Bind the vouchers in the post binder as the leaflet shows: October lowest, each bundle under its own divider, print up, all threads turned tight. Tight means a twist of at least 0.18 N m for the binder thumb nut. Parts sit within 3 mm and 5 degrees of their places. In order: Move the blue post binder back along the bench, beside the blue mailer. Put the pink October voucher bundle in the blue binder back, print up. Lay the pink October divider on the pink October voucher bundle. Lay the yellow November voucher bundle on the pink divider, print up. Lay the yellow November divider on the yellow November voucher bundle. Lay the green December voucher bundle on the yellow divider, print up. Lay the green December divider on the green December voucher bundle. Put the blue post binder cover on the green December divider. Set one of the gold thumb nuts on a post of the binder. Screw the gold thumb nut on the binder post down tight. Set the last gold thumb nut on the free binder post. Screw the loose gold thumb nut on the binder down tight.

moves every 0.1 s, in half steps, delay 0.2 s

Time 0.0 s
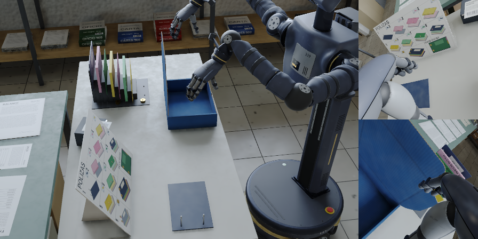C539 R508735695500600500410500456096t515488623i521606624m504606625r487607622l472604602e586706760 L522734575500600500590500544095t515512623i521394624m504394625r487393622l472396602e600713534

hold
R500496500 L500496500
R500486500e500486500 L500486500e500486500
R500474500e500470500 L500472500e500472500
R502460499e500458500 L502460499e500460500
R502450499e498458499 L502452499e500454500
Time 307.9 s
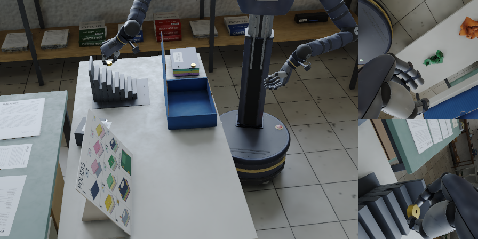C539 R415762684482590539409500458010t515530624i515565625m506545562r490543556l478541551e471689744 L603791672404521484479402497023t515472624i521434625m504434625r488433622l472431609e713751723

B500500438
B500500448
B500500462
R501498498 B500500479
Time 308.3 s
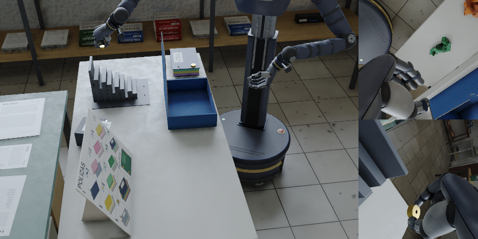C539 R402763723490591541403500477010t514530624i515564625m506545562r490543556l478541551e469689772 L584790675402521503479402501023t515472624i521434625m504434625r488433622l472431609e702751704

R503498495
R502498493 L503500497
hold
hold
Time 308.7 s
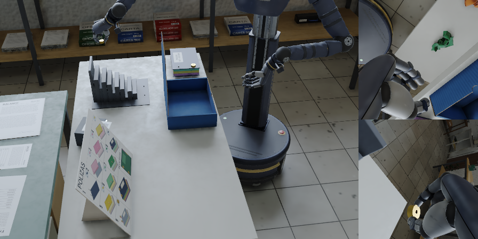C539 R400763735493591542402500482010t514530624i515565625m506545562r490543556l478541551e470689782 L579790677403521508479402502023t515472624i521434625m504434625r488433622l472431609e697751697

hold
hold
hold
Re500514506 Le500500500
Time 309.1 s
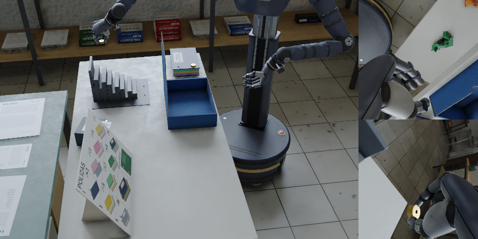C539 R400762734492591542402500482010t514530624i515565625m506545562r490543556l478541551e470689781 L580790677403521508479402502023t515472624i521434625m504434625r488433622l472431609e697751697

Re503522510
Re504524511
Re503522510
Re502524508
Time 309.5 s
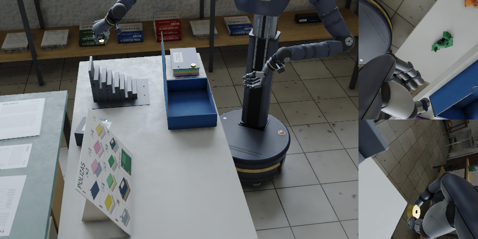C539 R400762734492591542402500482010t514530624i515565625m506545562r490543556l478541551e470691782 L580790676403521508479402502023t515472624i521434625m504434625r488433622l472431609e697751697

Rt503515496e501522504
Re504524507
hold
Re503522503
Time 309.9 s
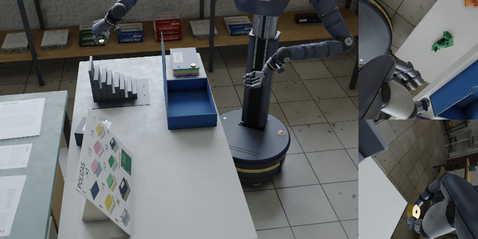C539 R400762734492591542402500482010t515530624i515564625m506545562r490543556l478541551e470696784 L580790676403521508479402502023t515472624i521434625m504434625r488433622l472431609e697751697

Re503526503
Re502524501
Re505524503
Re504526501
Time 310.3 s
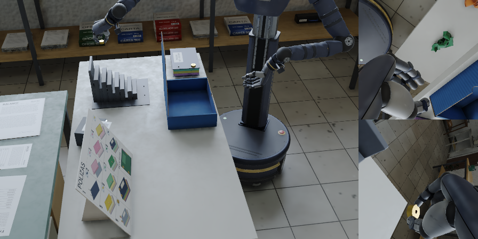C539 R400763734493591542402500482010t516530624i515565625m506545562r490543556l478541551e471701785 L580790677403521508479402502023t515472624i521434625m504434625r488433622l472431609e697751697

Re507530502
Re506530498
Re508530498
Rt500515495e510534497
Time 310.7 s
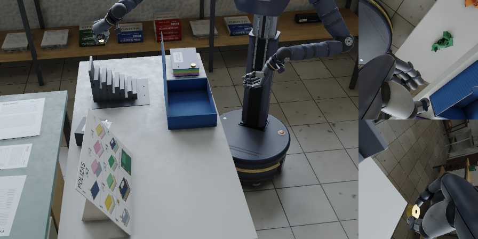C539 R400762734493591542402500482010t516530624i515564625m506545562r490543556l478541551e472706785 L580790677403521508479402502023t515472624i521434625m504434625r488433622l472431609e697751697

Re509534495
Re510536493
R499498498e512536490
Re515540487
